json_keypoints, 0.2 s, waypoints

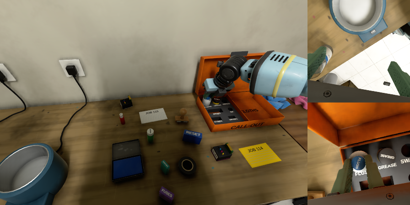R 661 -352 880, 38 0 -92, -2 -100 0, 23. L 341 379 1051, 0 0 -100, -76 -65 0, 110. Base. Head -9 43. Camera 197 -12 1313, 72 -11 -68, -15 -99 0
{"right": {"points": [615.7, -351.0, 991.2, 661.9, -330.1, 880.4, 661.0, -373.1, 880.2]}, "left": {"points": [340.8, 378.8, 1171.2, 291.5, 336.9, 1051.1, 389.8, 421.9, 1051.3]}, "base": [0.0, 0.0, 0.000], "head": [-0.151, 0.751]}

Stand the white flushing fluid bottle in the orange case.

{"right": {"points": [614.6, -350.9, 987.2, 660.9, -331.4, 876.3, 660.0, -371.5, 876.2]}, "left": {"points": [340.8, 378.8, 1171.2, 291.4, 336.9, 1051.1, 389.7, 421.9, 1051.3]}}
